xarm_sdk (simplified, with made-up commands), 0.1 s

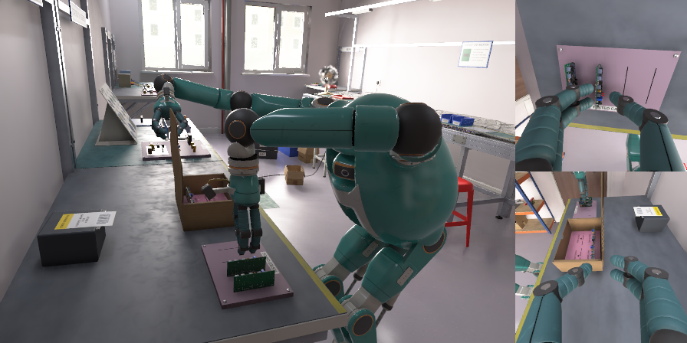R 657 -200 194, 0 82 -57, 100 0 1, 26, tips 0 -22 145, 12 21 146, -12 21 146. L 566 335 76, -1 9 -100, -1 -100 -9, 22, tips 0 21 145, 12 -19 146, -12 -19 146. Base. Camera 758 954 440, -31 -90 -31, -95 32 4
right.set_servo_cartesian([656.5, -200.4, 194.0, 179.2, -55.0, 90.9])
right.set_gripper_position(173)
right.move_thumb(0.0, -21.7, 145.4)
right.move_index(11.5, 21.0, 146.3)
right.move_middle(-11.5, 21.0, 146.3)
left.set_servo_cartesian([566.2, 335.5, 76.1, -174.7, 0.5, -0.4])
left.set_gripper_position(151)
left.move_thumb(0.0, 20.5, 145.5)
left.move_index(11.5, -18.8, 146.1)
left.move_middle(-11.5, -19.0, 146.1)
base.move(0.0, 0.0, 0.0)

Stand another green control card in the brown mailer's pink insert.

right.set_servo_cartesian([656.5, -200.5, 193.8, 179.2, -55.0, 90.9])
right.set_gripper_position(175)
right.move_thumb(0.0, -21.6, 145.5)
right.move_index(11.5, 21.4, 146.4)
right.move_middle(-11.5, 21.4, 146.4)
left.set_servo_cartesian([566.8, 341.8, 69.5, -174.6, 0.3, -0.7])
left.set_gripper_position(149)
left.move_thumb(0.0, 20.2, 145.4)
left.move_index(11.5, -18.7, 146.2)
left.move_middle(-11.5, -19.5, 146.3)
base.move(0.2, -0.2, 0.0)
